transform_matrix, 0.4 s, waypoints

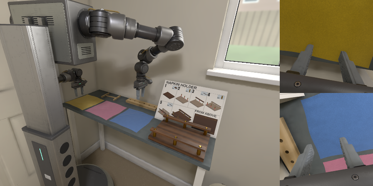R 345 -367 167, 0 0 -100, -98 22 0, 50. L 414 256 51, 0 0 -100, -98 22 0, 50. Base. Camera -560 -684 576, 88 31 -37, 35 -94 3
right matrix: -0.221 -0.975 0.002 0.345 -0.975 0.221 0.000 -0.367 0.000 -0.002 -1.000 0.167; gripper: 0.050
left matrix: -0.219 -0.976 0.001 0.414 -0.976 0.219 0.000 0.256 0.000 -0.001 -1.000 0.051; gripper: 0.050
base: 0.000 0.000 0.000

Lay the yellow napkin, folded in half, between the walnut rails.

right matrix: -0.220 -0.975 0.004 0.375 -0.975 0.220 0.001 -0.212 -0.002 -0.003 -1.000 0.137
left matrix: -0.220 -0.976 0.002 0.414 -0.976 0.220 -0.001 0.258 0.001 -0.002 -1.000 0.046
